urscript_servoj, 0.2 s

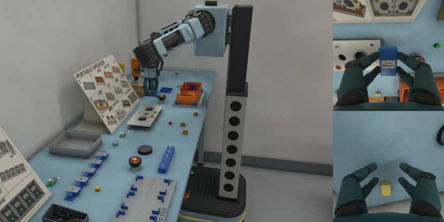R joints 80 70 -104 97 83 -68 -43, 448 -376 74, 0 0 -100, 30 95 0, 46, tips 19 -31 131, 19 31 131, -19 31 131, -19 -31 131. L joints 63 48 -90 127 -117 85 -10, 332 126 89, 0 0 -100, 0 -100 0, 31, tips 19 23 130, 19 -24 131, -19 -24 131, -19 23 131. Torso joints 755. Base. Camera -113 1543 597, 23 -89 -39, -97 -25 -1
servoj([1.3968, 1.2183, -1.8109, 1.6957, 1.4482, -1.1818, -0.7585]) # right
rq_move(150) # right
set_thumb([0.019, -0.031, 0.131]) # right
set_index([0.019, 0.031, 0.131]) # right
set_middle([-0.019, 0.031, 0.131]) # right
set_ring([-0.019, -0.031, 0.131]) # right
servoj([1.0963, 0.8448, -1.5710, 2.2154, -2.0395, 1.4750, -0.1766]) # left
rq_move(185) # left
set_thumb([0.019, 0.023, 0.130]) # left
set_index([0.019, -0.024, 0.131]) # left
set_middle([-0.019, -0.024, 0.131]) # left
set_ring([-0.019, 0.023, 0.131]) # left
set_torso([0.755])
set_base([0.000, 0.000, 0.0000])

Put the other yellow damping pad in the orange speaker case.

servoj([1.3980, 1.2178, -1.8110, 1.6998, 1.4456, -1.1837, -0.7535]) # right
rq_move(149) # right
set_middle([-0.019, 0.032, 0.131]) # right
set_ring([-0.019, -0.032, 0.131]) # right
servoj([1.0958, 0.8502, -1.5705, 2.2181, -2.0391, 1.4727, -0.1793]) # left
rq_move(219) # left
set_thumb([0.019, -0.007, 0.115]) # left
set_index([0.019, 0.022, 0.101]) # left
set_middle([-0.019, 0.022, 0.101]) # left
set_ring([-0.019, -0.021, 0.102]) # left
set_base([0.006, -0.033, 0.0163])
